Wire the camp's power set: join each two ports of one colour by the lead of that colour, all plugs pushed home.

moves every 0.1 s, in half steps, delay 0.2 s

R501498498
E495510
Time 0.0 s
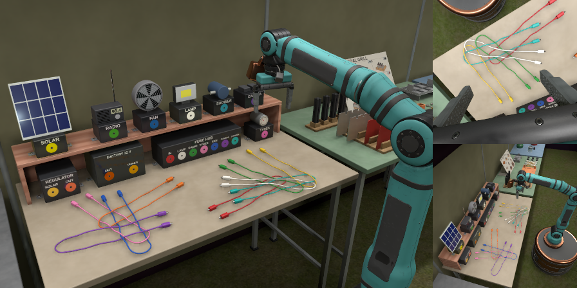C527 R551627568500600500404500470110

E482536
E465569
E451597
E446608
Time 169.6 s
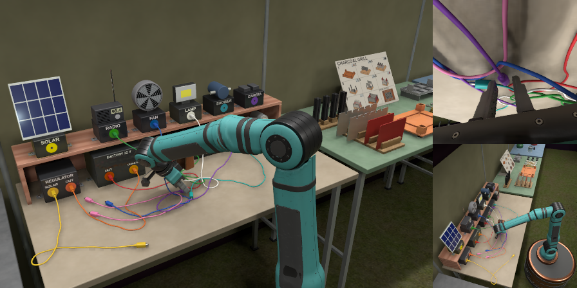C527 R473701555544584532440500580025

hold
hold
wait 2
R503498500500500500514
hold
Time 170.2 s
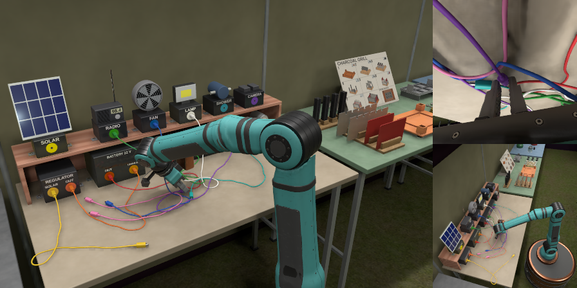C527 R473701555544584532440500580014

hold
hold
R501492498
R500484497
R495470494500500500506
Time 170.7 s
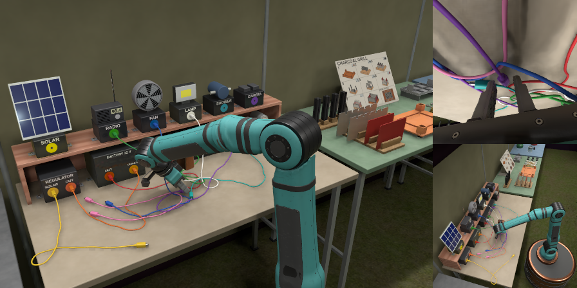C527 R473701555544584532440501580028

R490456490
R482446484
R474440478
R474446475
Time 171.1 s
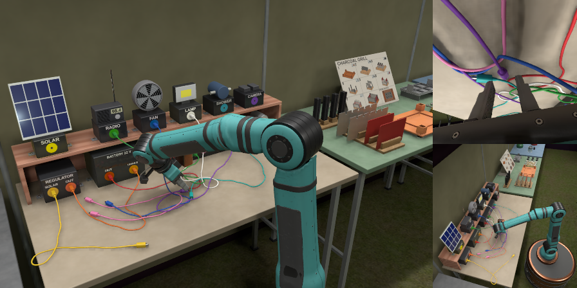C527 R470694553544584532440501580034

R477456480
R487472488
hold
hold
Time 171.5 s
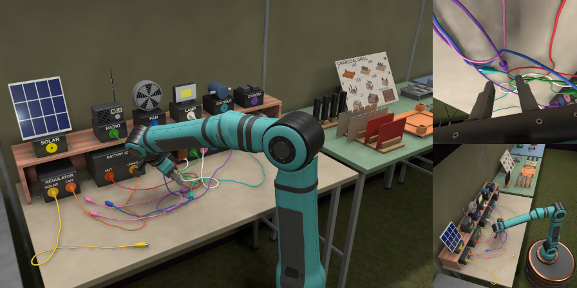C527 R467688550544584532440501580034

hold
R506504502502500501491
R512514507
R524530515502498501500
R532544521501498498500
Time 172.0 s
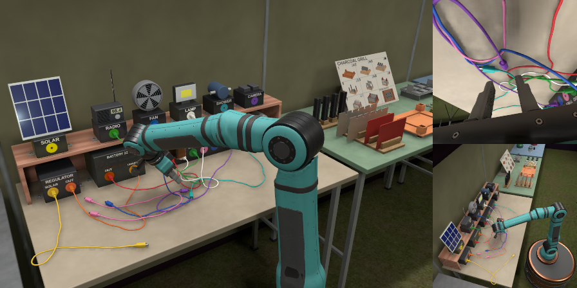C527 R467688551544584533440500580025

R530552520
R526554515
R516544509
R510532503
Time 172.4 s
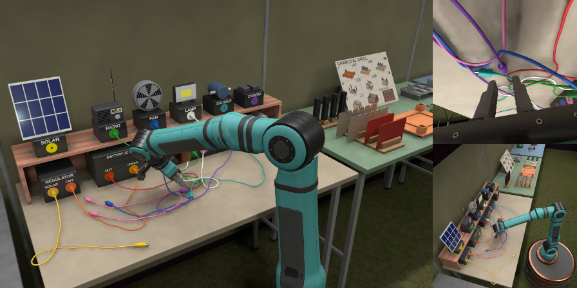C527 R471697554544583533439500580025

R504518501
hold
hold
R501498498502500501475
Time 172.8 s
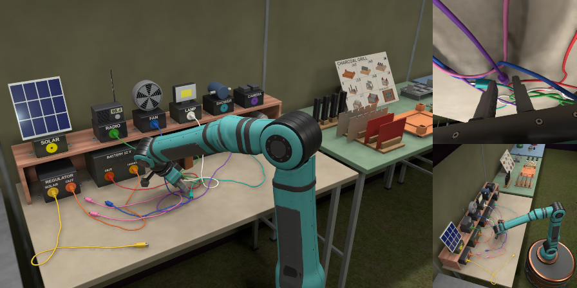C527 R472701555544583534439500580025

hold
hold
hold
hold
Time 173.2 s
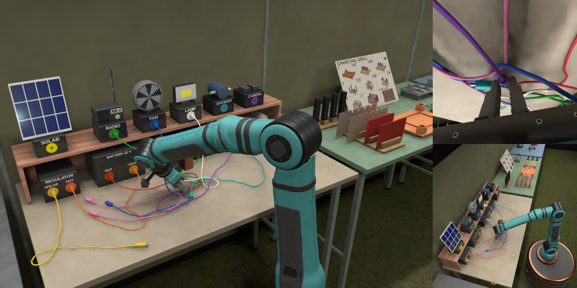C527 R472701555544583534439499580014

hold
R501482498
R503466500
R515440504500498500500
R528424509501496498500
R548412516501492498500
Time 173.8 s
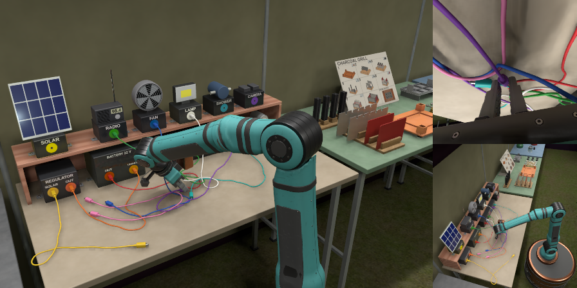C527 R473697555544583534439500579014

R563414523501490498500
R577416528501486498500
R585420531503486497500
R594422535503484497500
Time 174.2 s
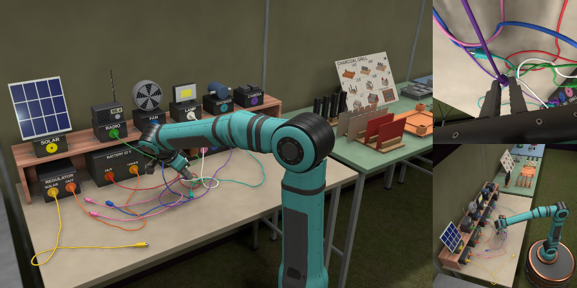C527 R482683559542583537435500576014

R600424539503484497500
R607426540503482497500
R611428542504480499500
R612430542506480497500
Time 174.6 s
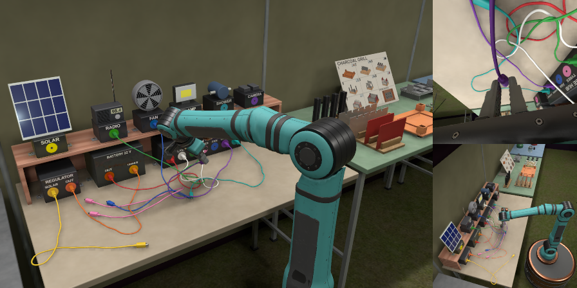C527 R496672564540582541429500570014

R613430544506480497500
R611430544505480496500
R612430546505478496500
R612432548505478496500
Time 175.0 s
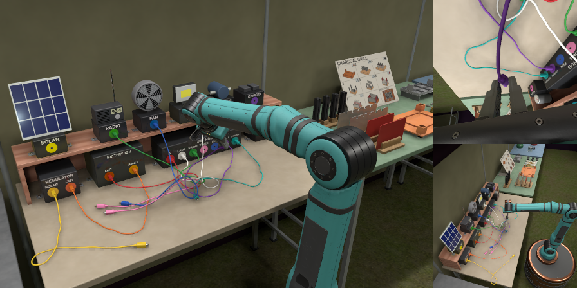C527 R514660572536581547421500561014

R612432551505478497500
R609432553505476497500
R609434555505476497500
R607436559505474497500
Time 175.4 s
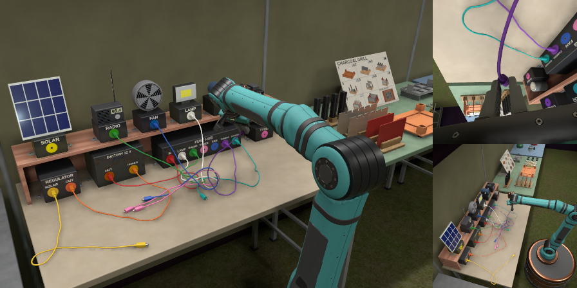C527 R533649580531579553414500551014

R608438561506472499500
R606442565506470499500
R605444569507468497500
R601448578508466497500
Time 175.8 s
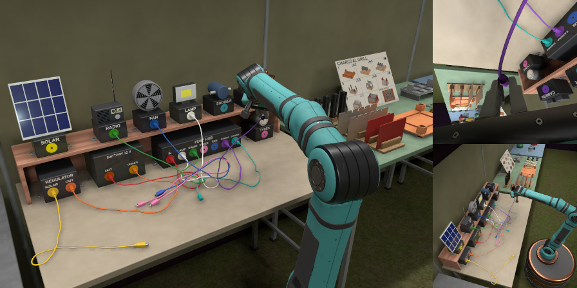C527 R551639591522578559407500536014

R596454585508464498500
R586466594510460498500
R571478598510456498500
R548496602510454499500
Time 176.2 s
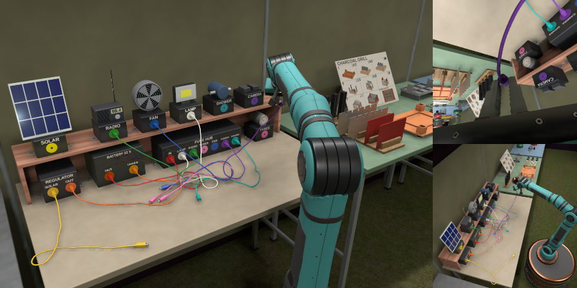C527 R570630606508575565401499514014

R523516605510452499500
R494538604510454502500
R469554600510454503500
R451566592510458501500
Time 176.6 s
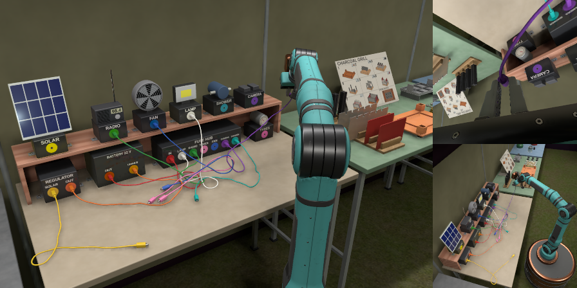C527 R575632624490572569401500486014

R439570588510460502500
R434568582508464502500
R435564582506468502500
R437556578506472502500
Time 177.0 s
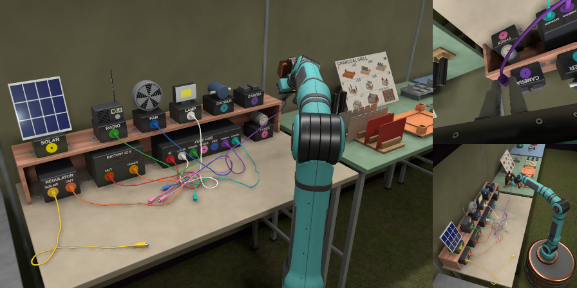C527 R566644640473568568407500463014

R439548578505476502500
R443538575503480504500
R448526572503486504500
R456514560502492501500
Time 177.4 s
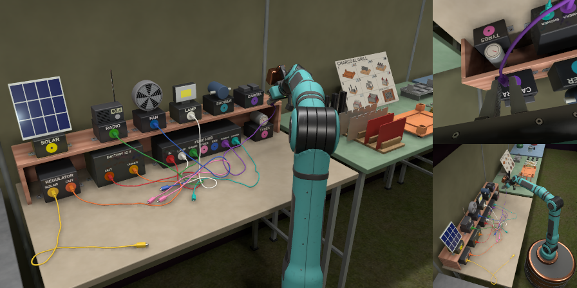C527 R557652652464566565413500451014

R466504545
R478498524
hold
hold
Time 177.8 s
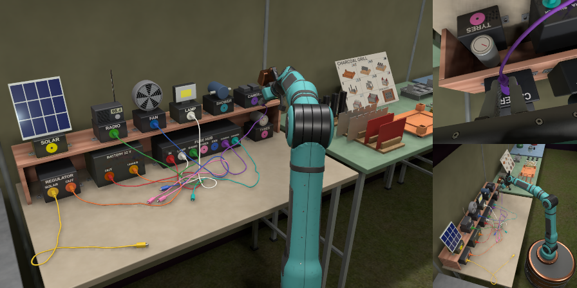C527 R550655663460566564415500447014

hold
hold
hold
hold
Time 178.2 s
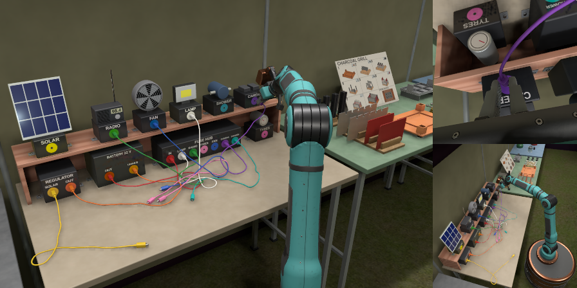C527 R550655663460566564415500447014

R498498496
hold
hold
hold
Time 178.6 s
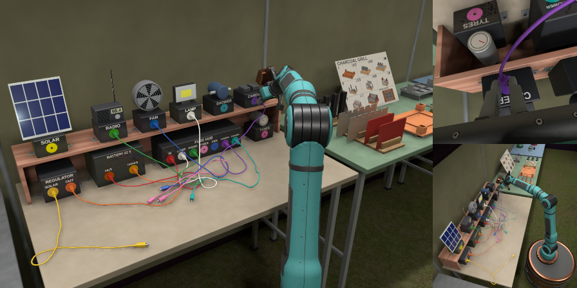C527 R550655663460566564415500447014

hold
hold
hold
R493498507500498500500
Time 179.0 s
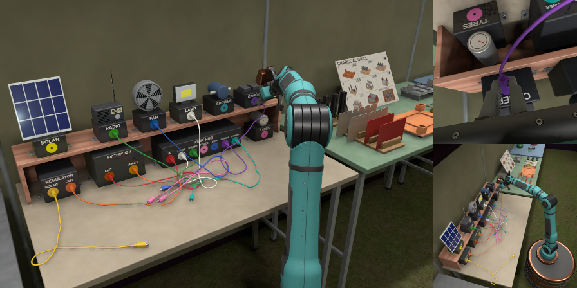C527 R550655663460566564415500447014

R486498515
R485498521
R484496521
R485494519503498499500
R483496520
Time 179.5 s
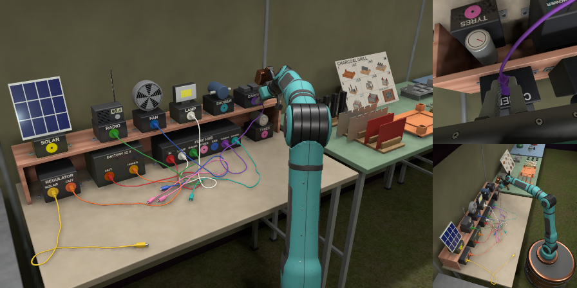C527 R548656666459566563416500446014

R482500524505500503500
R480502527507500504500
R481504526508500505500
hold
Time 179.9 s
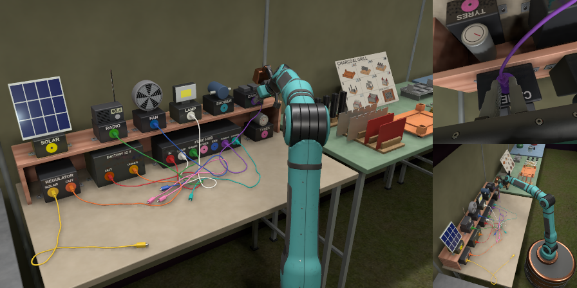C527 R546655668459565563416500446014

R485504524
R486502522
R491502513506500502500
R496500507503500499500
R497498501
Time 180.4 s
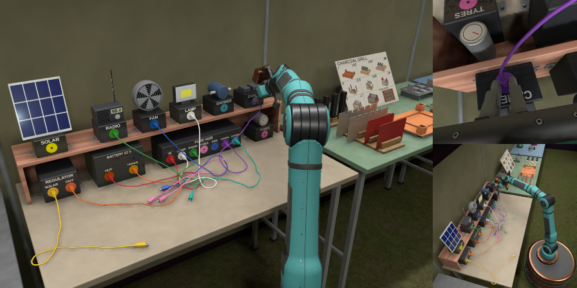C527 R546655669459565563416499446014

R499498497500500500500
R498498496
R498498496
hold
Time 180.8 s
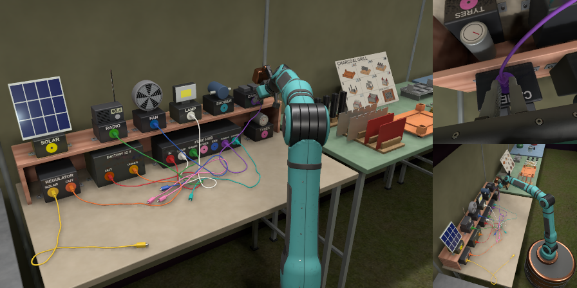C527 R546655669459566563416500446014

hold
R498498496500500500514
hold
hold
R499496497
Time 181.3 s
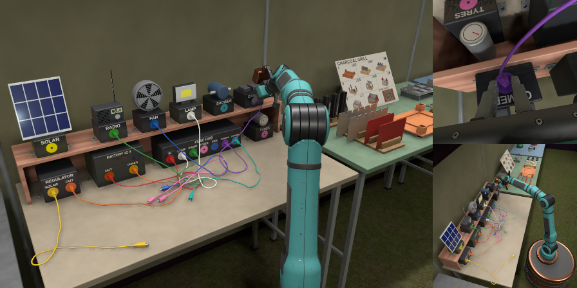C527 R546655668459565564416500446028

R503492492
R509484482
R512470463498498499500
R513456439497496498500
R504448419493492496500
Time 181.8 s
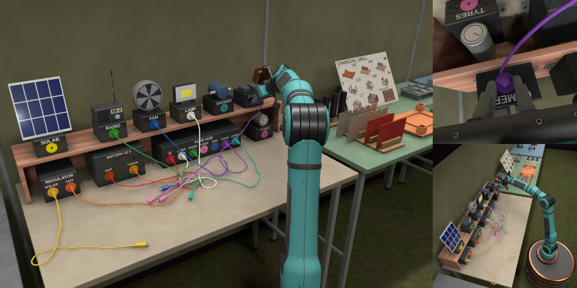C527 R547654666459566563416500446028

R493444405492488495500
R480446397489484491506
R469446393488482489500
R462446390485480489500
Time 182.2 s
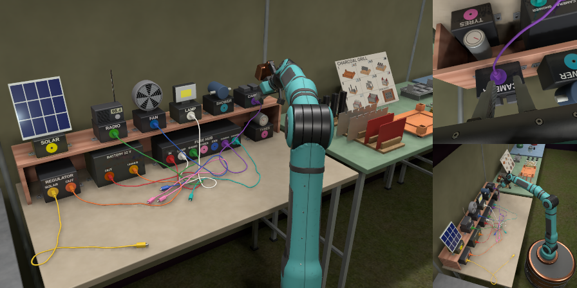C527 R547645652457569558419500441030

R457448389486478489500
R453448387486476489500
R450448381485476487500
R445448380485476486500
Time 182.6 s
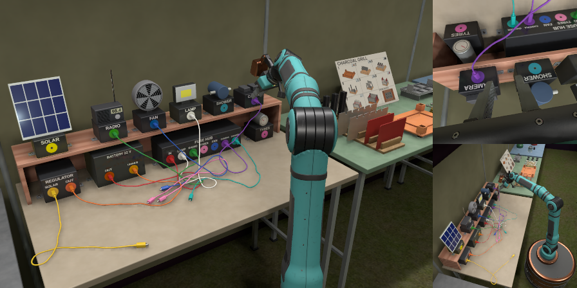C527 R541638636456575549426500433034

R442448377485474484500
R442446376485474484500
R441446377486474483500
R442446380488474482500
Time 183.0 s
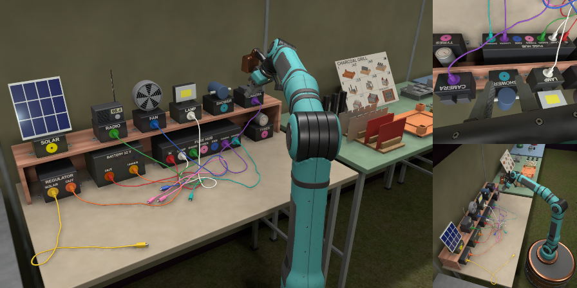C527 R532629616457583536436500423034

R445450382487474482500
R452456397490478485500
R463468422491484489500
R477478449496490493500
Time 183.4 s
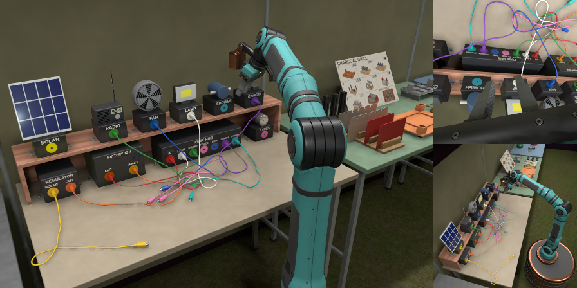C527 R522620594462590523450500414034

hold
hold
hold
hold
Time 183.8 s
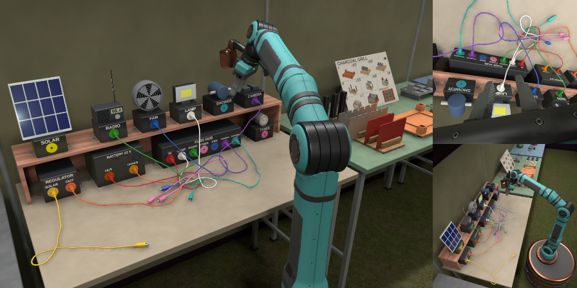C527 R519618587464591519453500412034

R492504493498494501500
R482514487501490502500
R466532477502480504500
R453548468504470507500
R439562460502462510500
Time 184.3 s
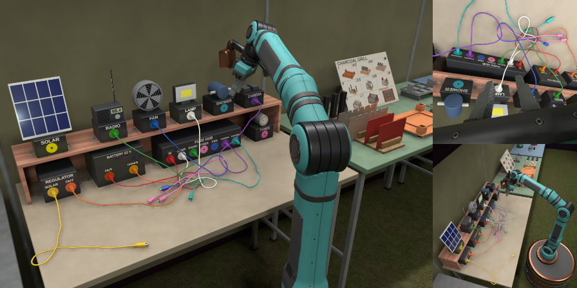C527 R516620586462591517458500409034

R434568455503458512500
R430570454502456512500
R429572453502456514500
R429572453501456514500
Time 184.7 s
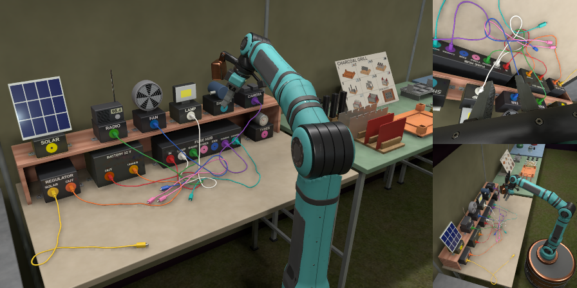C527 R507630580455589510477500403034

R431572453500456514500
R431572453499456512500
R430572452498456512500
R431572454497454512500
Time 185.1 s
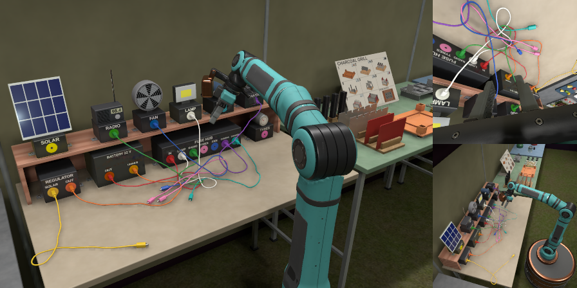C527 R495642573447585498503500400034

R431572453497454512500
R432572454496456511500
R432572453495456511500
R431572453495456513500
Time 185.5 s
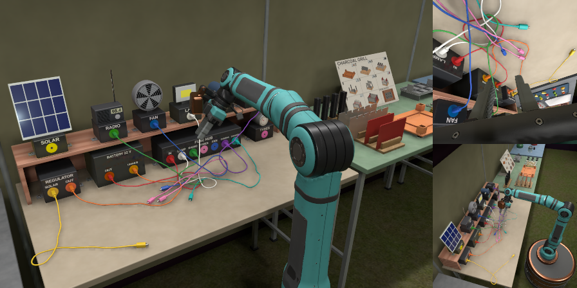C527 R483655565444581483529500404034

R433574453495456513500
R430578452494456513500
R431582451492456509500
R435584454492460509500
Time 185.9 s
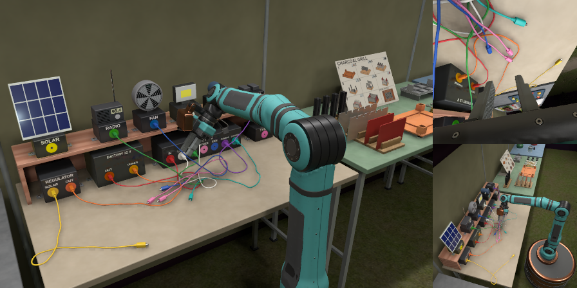C527 R471668557445577466553500415034

R443584456492466507500
R458570466496478505500
R474550475497488503500
R489526486
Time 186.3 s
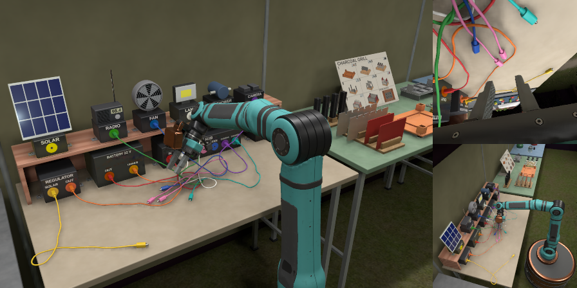C527 R459684549452572450572500430034

R497510494
hold
hold
hold
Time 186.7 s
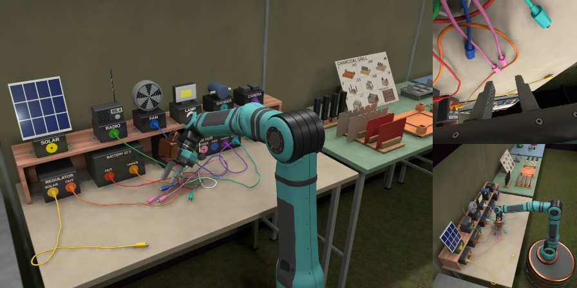C527 R458688548453572449573500432034

hold
hold
R504496499
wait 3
R497506494501500499488
R492514488
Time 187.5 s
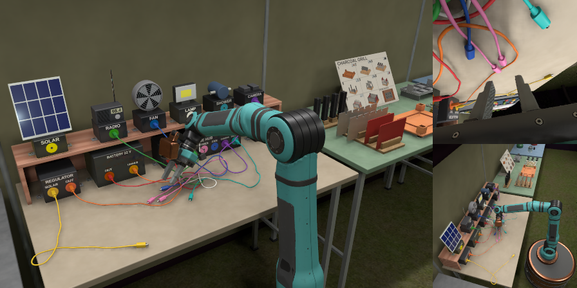C527 R458688548453572449573500432033

R482530478
R475544471504500499500
R475552471
R480552475504500499500
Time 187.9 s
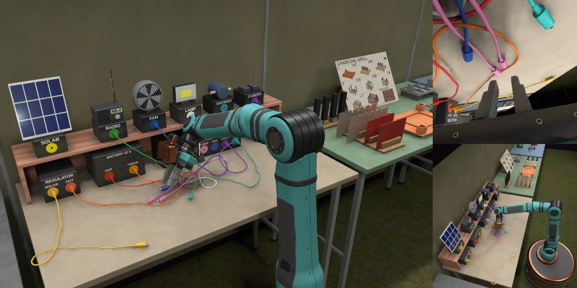C527 R455694544453573450573500432022

R491544484
R496532493
R500518497
hold
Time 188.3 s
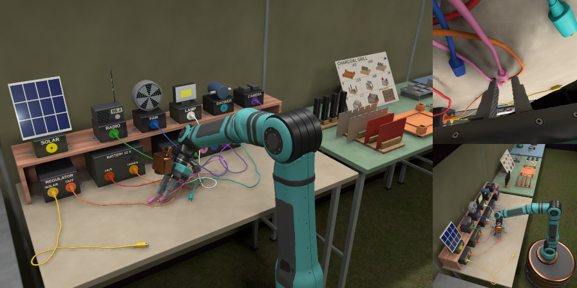C527 R453700542454574451573500432022

hold
R501498499500500500478
hold
hold
